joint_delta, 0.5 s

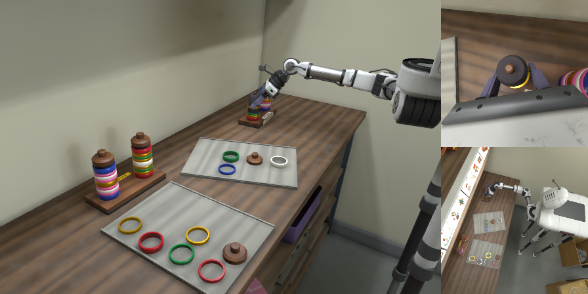R joints 77 81 -86 85 -86 56 -21, 845 -262 93, 58 28 -77, 42 -91 -1, 58. Torso joints 643. Base. Camera 241 943 588, 48 -74 -47, -83 -55 3

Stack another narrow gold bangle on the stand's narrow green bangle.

R500485488496490487493495 B500500500
